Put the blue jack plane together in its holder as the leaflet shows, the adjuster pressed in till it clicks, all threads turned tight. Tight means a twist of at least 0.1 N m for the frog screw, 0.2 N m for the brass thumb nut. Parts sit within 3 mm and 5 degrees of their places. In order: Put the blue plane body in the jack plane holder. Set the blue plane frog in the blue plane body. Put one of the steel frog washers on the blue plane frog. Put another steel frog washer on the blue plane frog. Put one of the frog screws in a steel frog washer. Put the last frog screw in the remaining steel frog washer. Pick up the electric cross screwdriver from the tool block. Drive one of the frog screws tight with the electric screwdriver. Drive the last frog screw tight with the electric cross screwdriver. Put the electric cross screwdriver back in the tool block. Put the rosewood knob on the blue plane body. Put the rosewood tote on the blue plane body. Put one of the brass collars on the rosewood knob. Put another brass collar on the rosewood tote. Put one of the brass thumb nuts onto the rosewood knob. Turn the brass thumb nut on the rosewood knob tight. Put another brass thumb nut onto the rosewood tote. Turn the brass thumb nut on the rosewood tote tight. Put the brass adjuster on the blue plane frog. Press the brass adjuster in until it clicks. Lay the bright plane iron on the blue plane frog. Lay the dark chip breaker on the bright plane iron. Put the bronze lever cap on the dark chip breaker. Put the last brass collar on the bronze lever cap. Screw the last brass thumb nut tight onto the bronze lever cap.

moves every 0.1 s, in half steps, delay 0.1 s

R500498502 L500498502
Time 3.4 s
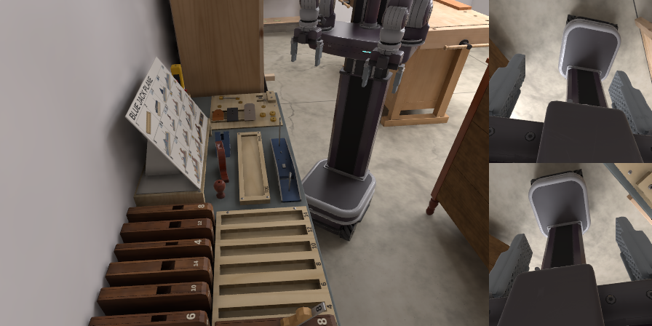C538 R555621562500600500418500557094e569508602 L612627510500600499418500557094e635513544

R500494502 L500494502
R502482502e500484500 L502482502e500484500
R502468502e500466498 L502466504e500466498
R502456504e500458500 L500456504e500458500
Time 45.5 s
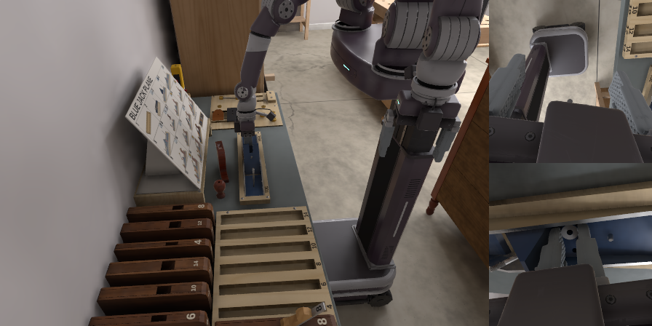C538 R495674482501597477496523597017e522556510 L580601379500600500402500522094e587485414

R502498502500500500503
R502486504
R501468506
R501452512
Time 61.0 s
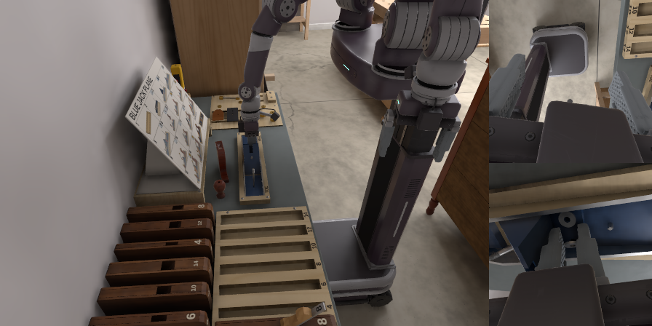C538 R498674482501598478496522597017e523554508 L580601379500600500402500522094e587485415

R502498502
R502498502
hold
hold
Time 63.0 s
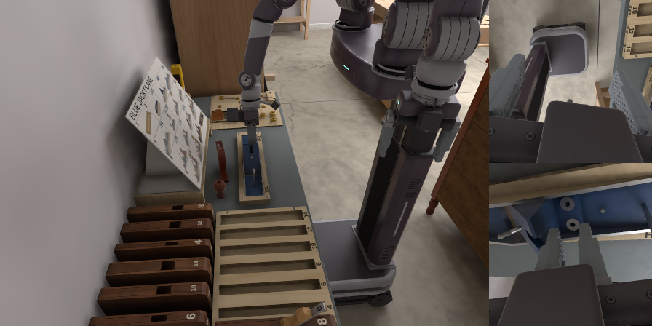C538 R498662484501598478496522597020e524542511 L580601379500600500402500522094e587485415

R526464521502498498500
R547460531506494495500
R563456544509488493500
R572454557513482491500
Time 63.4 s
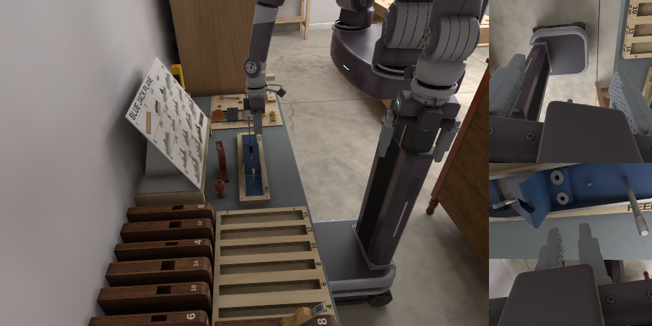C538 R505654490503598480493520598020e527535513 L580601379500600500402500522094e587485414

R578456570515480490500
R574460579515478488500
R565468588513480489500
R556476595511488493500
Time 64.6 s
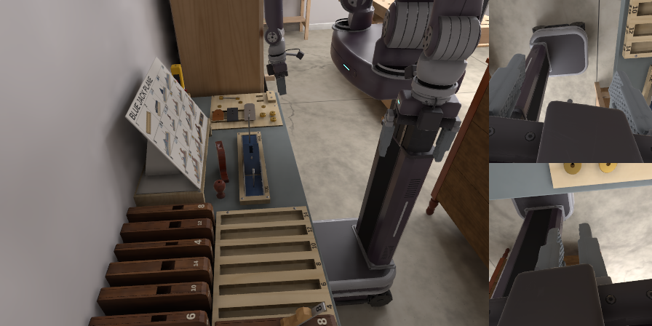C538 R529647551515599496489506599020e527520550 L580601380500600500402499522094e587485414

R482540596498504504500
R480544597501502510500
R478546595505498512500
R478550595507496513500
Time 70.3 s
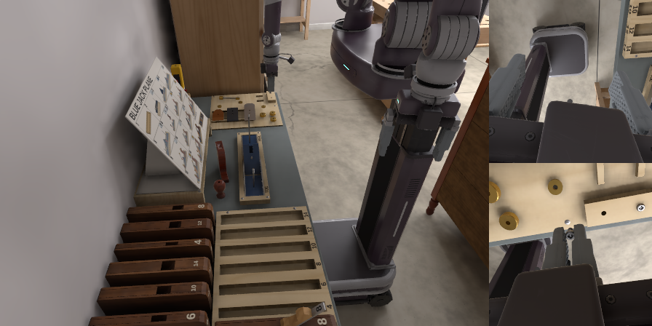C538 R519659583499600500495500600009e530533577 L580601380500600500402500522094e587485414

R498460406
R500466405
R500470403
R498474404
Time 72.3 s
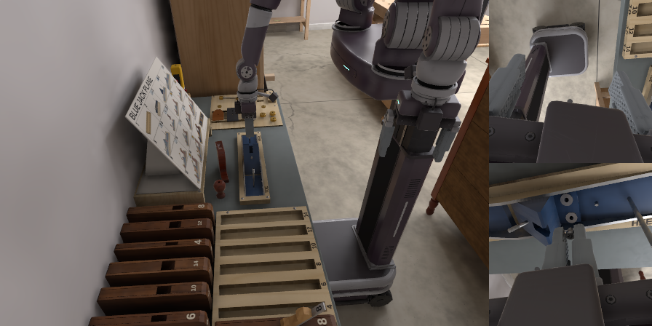C538 R495659483502599487496513599009e521541506 L580601379500600500402500522094e587485415

R496536498
R500520502
hold
hold
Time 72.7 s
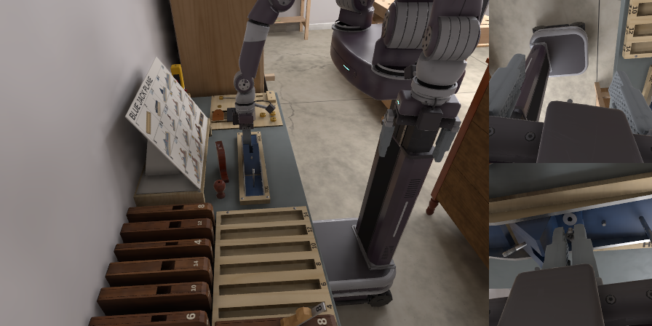C538 R494666482501599486496514599009e521546506 L580601379500600500402500522094e587485415

hold
hold
hold
R502498504
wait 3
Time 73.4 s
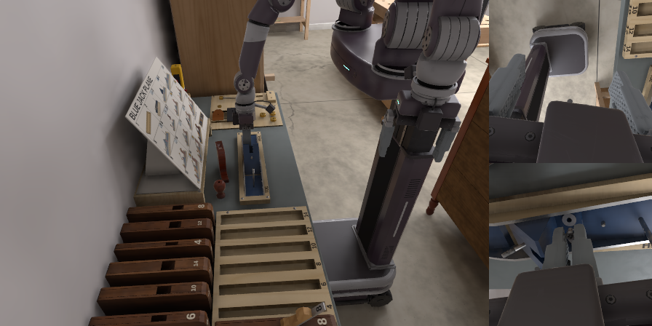C538 R494666483501599486496514599009e521546506 L580601379500600500402500522094e587485415

R502502502
R502506500
R502508500
R502508500
R500510500
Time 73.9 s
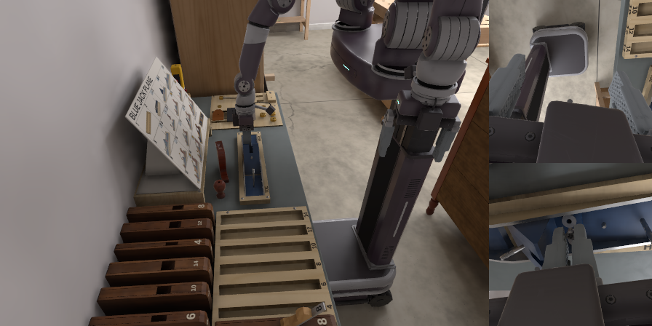C538 R494667483501599486496514599009e520548506 L580601379500600500402500522094e587485415

R500510500
R502510500
R502508500
R502508500
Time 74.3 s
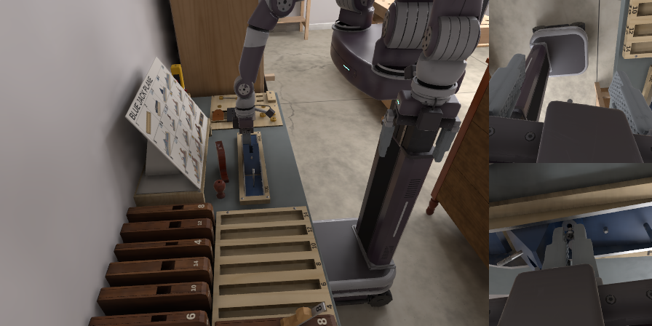C538 R494670482501599486496514599009e520550506 L580601379500600500402500522094e587485415

R502506500
R502504500
R502502502
R502502502
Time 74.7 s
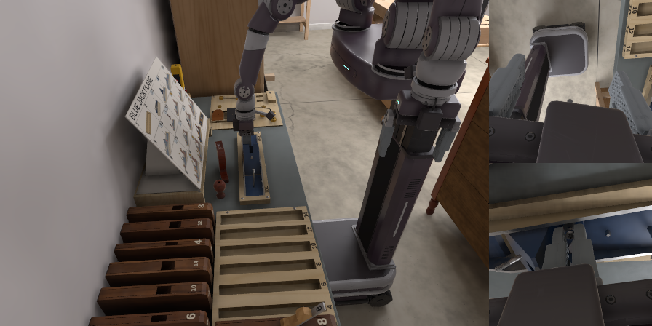C538 R494672482501599486496514599009e520552505 L580601379500600500402500522094e587485415

R502502502
hold
R502500502
hold
hold
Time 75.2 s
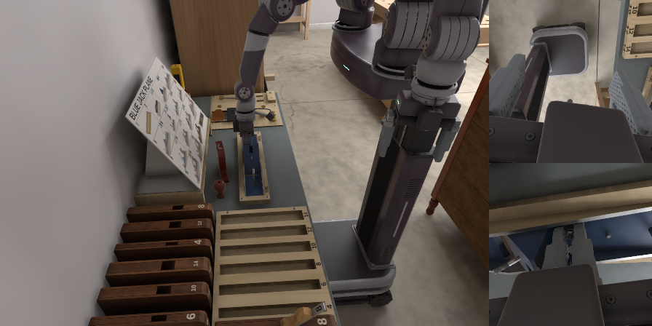C538 R494672482501599486496514599009e520553505 L580601379500600500402500522094e587485415

R500498502500500500510
R500500502500500500505
R502500502
R502498502
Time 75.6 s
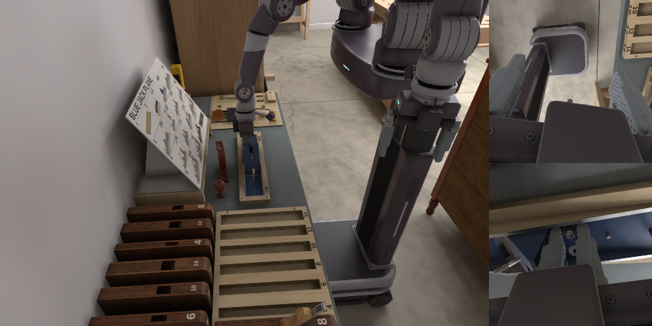C538 R494673482501599486496514599014e520553505 L580601379500600500402500522094e587485415

hold
hold
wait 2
R503478506
R503456508
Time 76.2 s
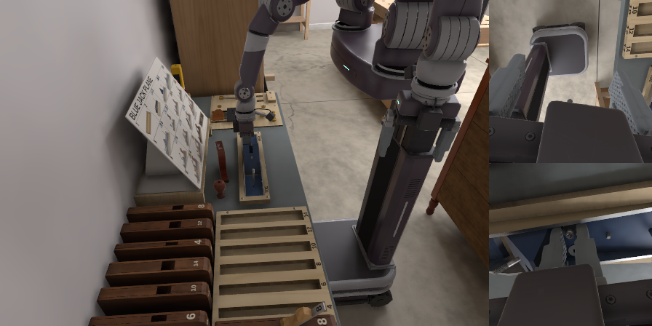C538 R494672482501599486496514599014e520553505 L580601379500600500402500522094e587485415

R501442510
R501436512
R504426518
R507420527
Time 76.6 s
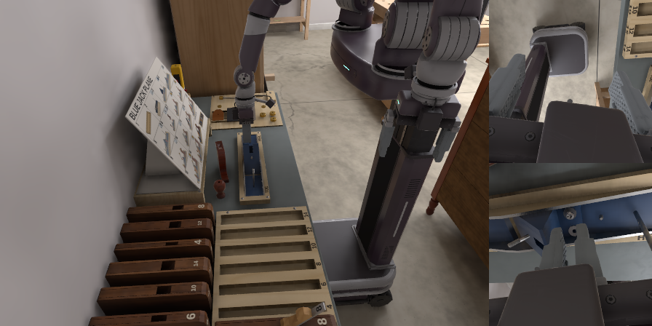C538 R494657484500599486496514599014e522537508 L580601379500600500402500522094e587485415

R512416543504500500500
R518416556506500499500
R523426570506500499500
R525438584506500497500
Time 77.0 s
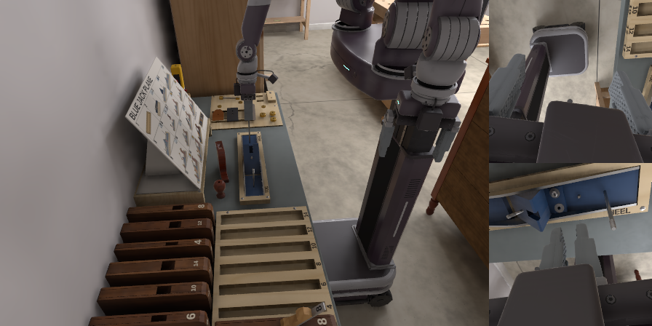C538 R496640494499599488496512599014e525523513 L580601379500600500402500522094e587485414

R526454594506500497500
R524466598508498499500
R523478602508500499500
R523490606508500499500
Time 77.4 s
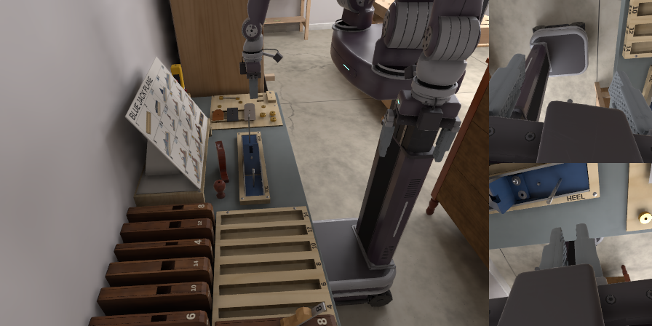C538 R502631517500600493496507600014e530510528 L580601379500600500402500522094e587485414

R521500608508500499500
R519508607508500499500
R519516605508500499500
R517524605
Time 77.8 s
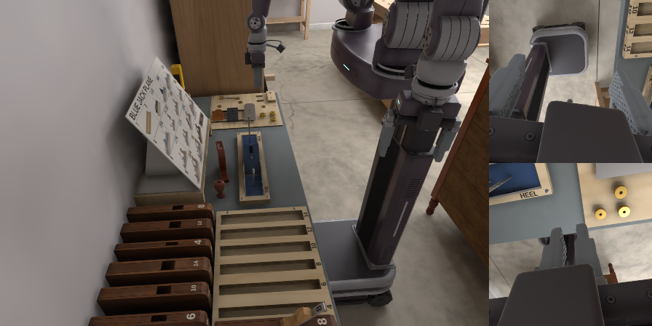C538 R505632537500600496495504600014e531509538 L580601379500600500402500522094e587485414

R517530605506500499500
R516534601
R516540597
R516544597
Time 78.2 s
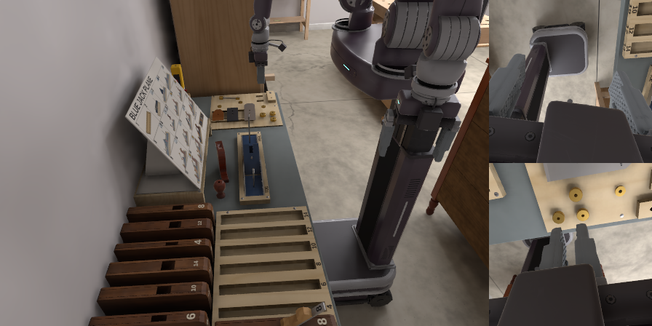C538 R508640562500600499495501600014e529516558 L580601380500600500402500522094e587485414

R516546595
R516550595
R515554591
R517556589
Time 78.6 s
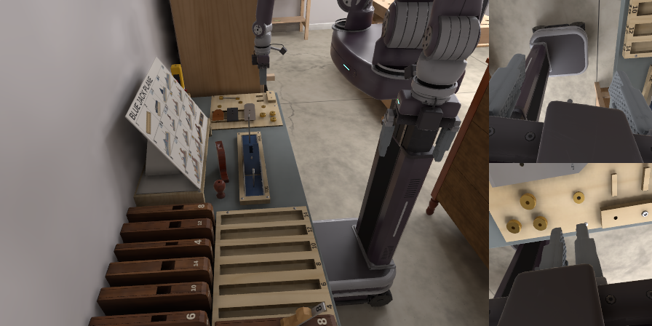C538 R511650580500600499495501600014e530524570 L580601380500600500402500522094e587485414

R519558587
R519558585
R518556579
R519550570
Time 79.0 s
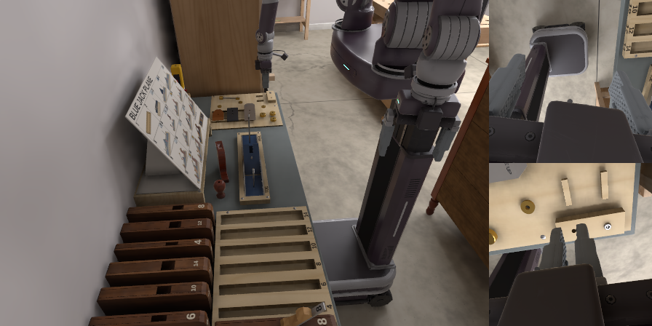C538 R514663599500600499495501600014e532538584 L580601380500600500402500522094e587485414

R516536555
R512524539
R506510519
R505502506
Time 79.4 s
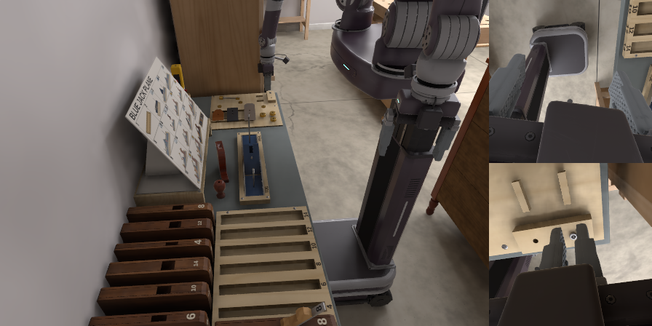C538 R517670610500600499495501600014e536548592 L580601380500600500402500522094e587485414

hold
hold
hold
hold
R500498498
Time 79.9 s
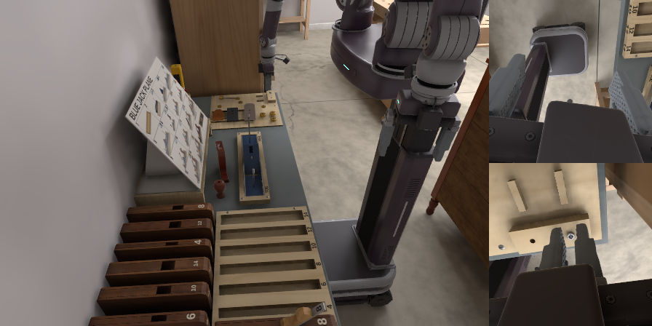C538 R517670610500600500495500600014e536548592 L580601380500600500402500522094e587485414

hold
hold
R502500498
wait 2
R502500500500500500510
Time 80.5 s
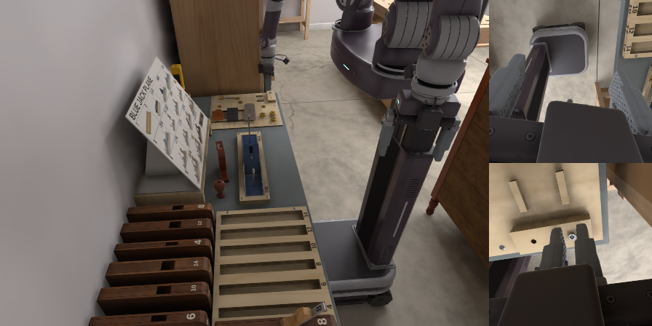C538 R517670610500600500495500600014e536548592 L580601380500600500402500522094e587485414

R504504500
R508506499
R508508499
R508508499
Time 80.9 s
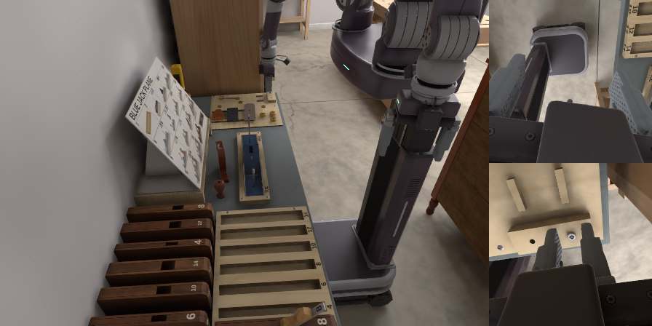C538 R518672609500600500495500600024e537549592 L580601380500600500402500522094e587485414

R506508499
R502508500
R500508500
R500506498
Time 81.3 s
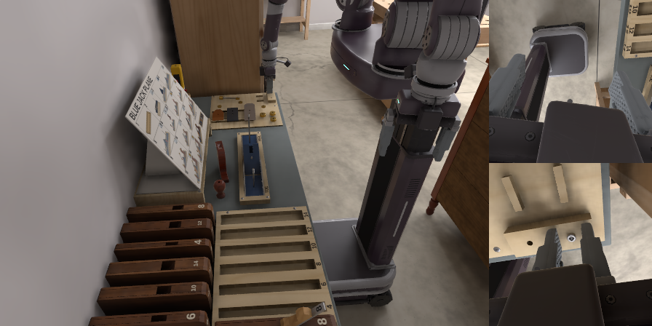C538 R519674610500600500495500600024e537551593 L580601380500600500402500522094e587485414

R502506498
R502504500
R500504500
R500504500
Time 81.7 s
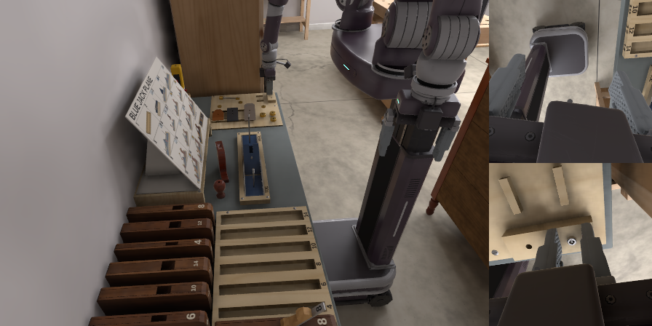C538 R519675609500600500495500600024e537552593 L580601380500600500402500522094e587485414

R502498500
hold
hold
hold
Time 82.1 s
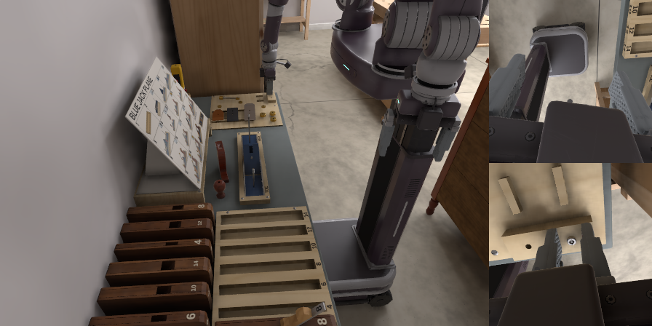C538 R519675609500600500495500600024e537552593 L580601380500600500402500522094e587485414

hold
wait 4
R500498498500500500476
hold
hold
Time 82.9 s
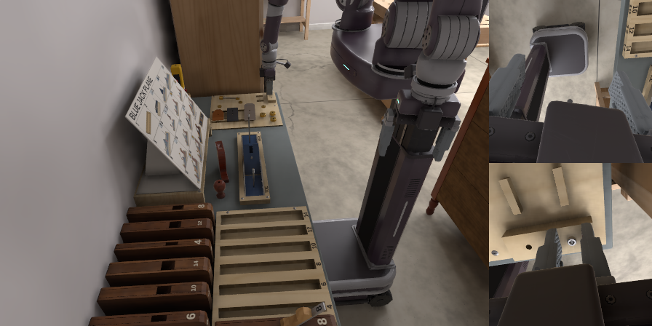C538 R519675609500600500495500600010e537552593 L580601380500600500402500522094e587485414

R502498500
hold
hold
R502482500
R500466496
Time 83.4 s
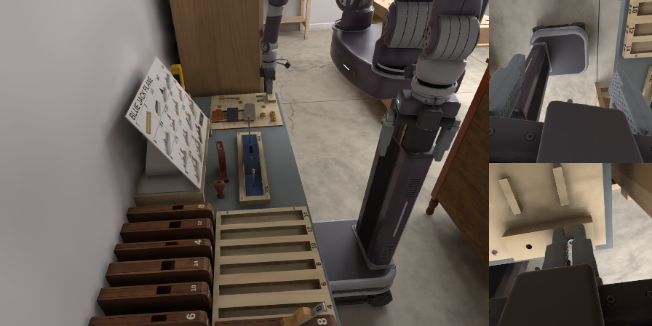C538 R519675609500600500495500600009e537552593 L580601380500600500402500522094e587485414

R498462484500498500500
R497464468498494498500
R494460444495492494500
R494454422493494491500
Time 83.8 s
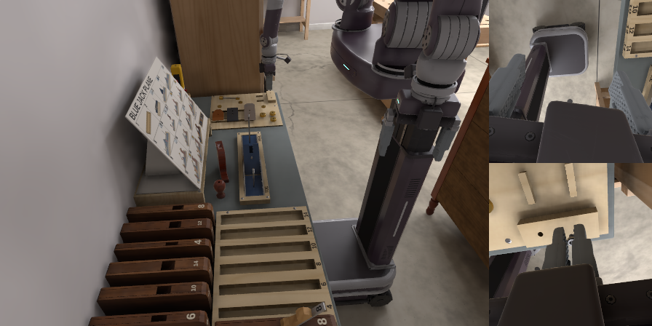C538 R518667604501600499493501600009e535542588 L580601380500600500402500522094e587485414

R497454410491500489500
R502458401491504489500
R503462397495504488500
R506464399497504488500
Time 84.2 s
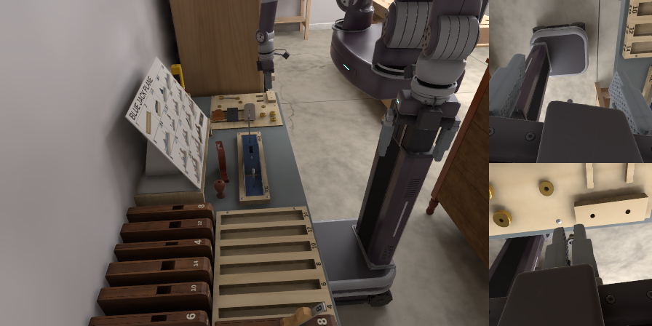C538 R517657584509599495493506600009e529532575 L580601380500600500402500522094e587485414

R507468397499504492500
R506474399502502496500
R506478399502498498500
R505482397502496498500
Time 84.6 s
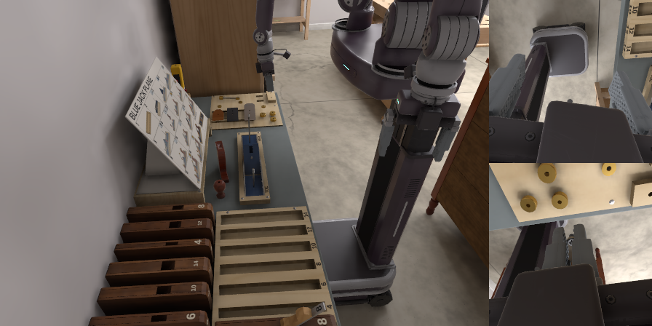C538 R518651564513599496495504600009e526526562 L580601380500600500402500522094e587485415

R503486395500494498500
R501490395498494498500
R497494396496494500500
R491498396496494500500
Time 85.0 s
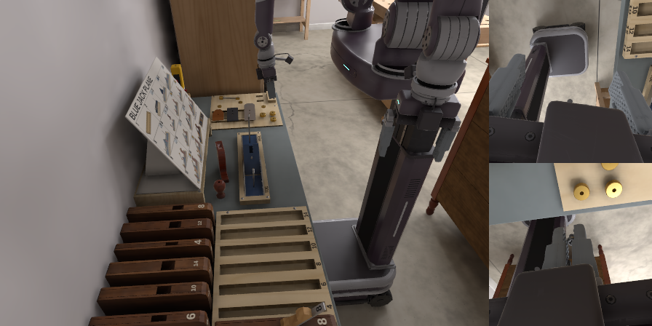C538 R519648538515599499491503600009e524522537 L580601379500600500402500522094e587485415

R485502397496496500500
R481506395496498502500
R475512398495502507500
R468516401491506509500
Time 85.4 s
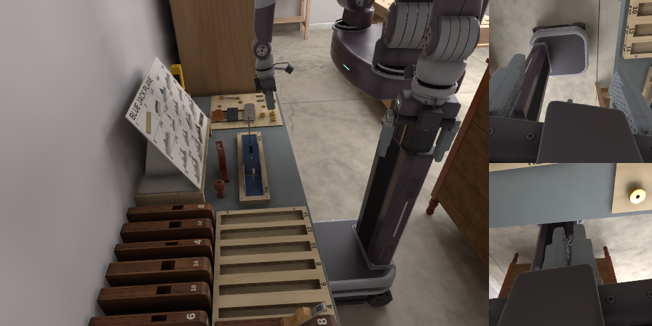C538 R515649514513599498488503599009e524525520 L580601379500600500402500522094e587485415

R460522404489510511500
R452528406487510513500
R449532415487508511500
R448534429489506509500
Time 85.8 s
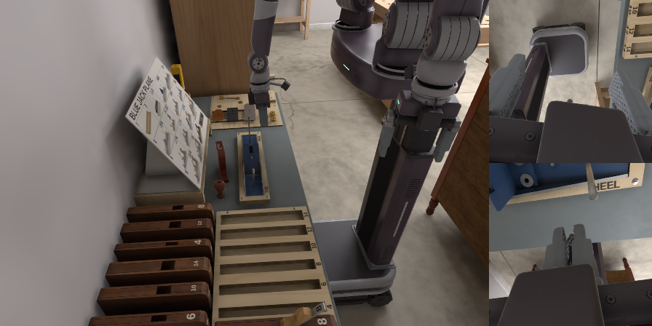C538 R507655493505599491494509599009e525533509 L580601379500600500402500522094e587485415

R457534450491504509500
R471532471
R484532486
R496530496
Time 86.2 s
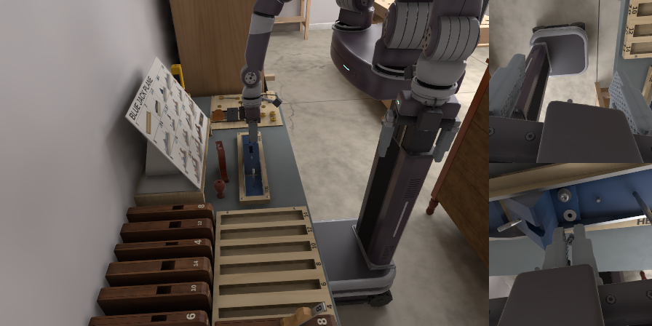C538 R499662483501599487496513599009e523541506 L580601379500600500402500522094e587485415

R500520502
hold
hold
R502498502
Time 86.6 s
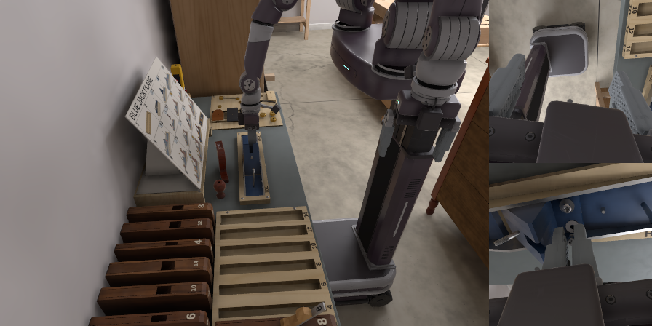C538 R498666483501599486496514599009e523545505 L580601379500600500402500522094e587485415

hold
R502504502
R502508502
R502510500
R502508500
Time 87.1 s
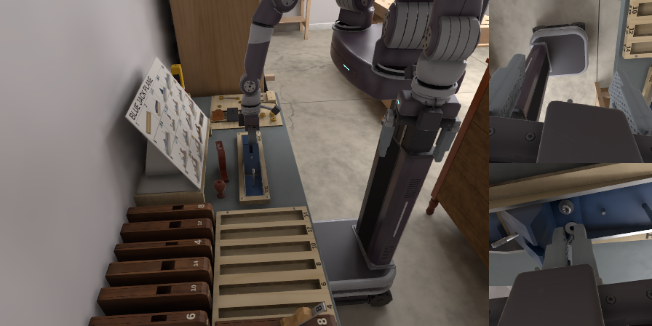C538 R499668483501599486496514599009e523547505 L580601379500600500402500522094e587485415

R502508502
R502510502
R502510502
R502508502498498502500
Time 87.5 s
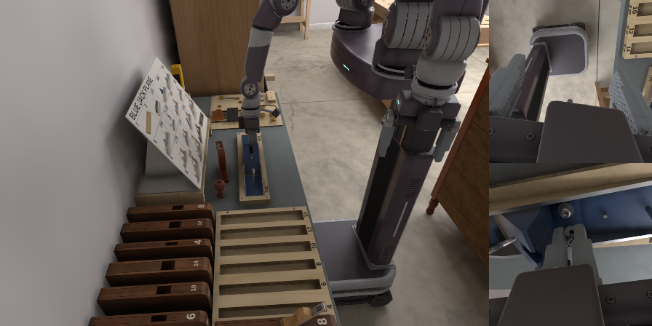C538 R499670482501599486496514599009e522549505 L580601379500600500402500522094e587485415

R502506502
R502504500500500500500
R502504502
R502502502
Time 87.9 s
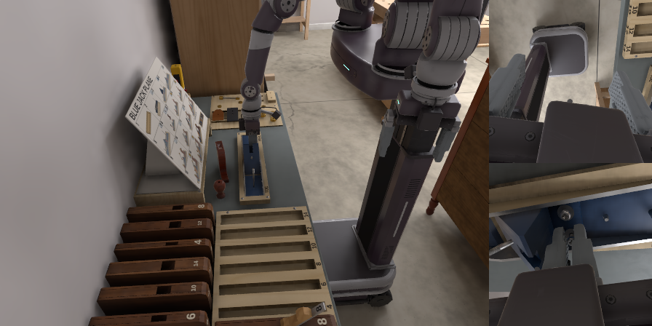C538 R499672482501599486495514599009e523550505 L580601379500600500402500522094e587485415

R500500500
hold
R502498500
R502500500
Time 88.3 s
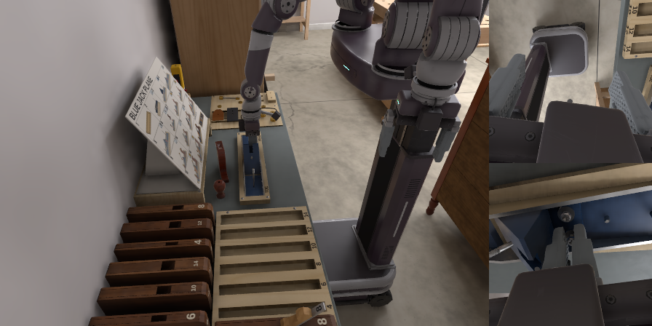C538 R499672482501599486495514599009e522551505 L580601379500600500402500522094e587485415

hold
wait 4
R502498504
hold
hold
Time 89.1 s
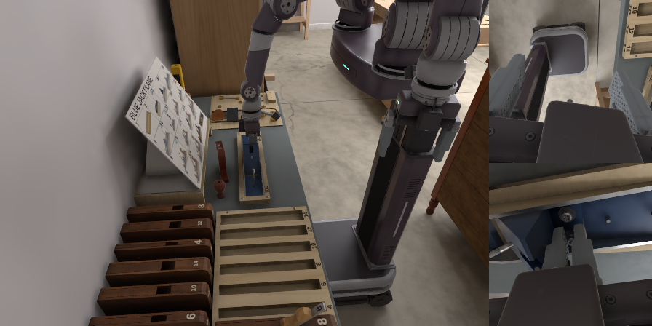C538 R499672482501599486495514599009e522551505 L580601379500600500402500522094e587485415

R502498502500500500510
R502498502500500500505
hold
hold
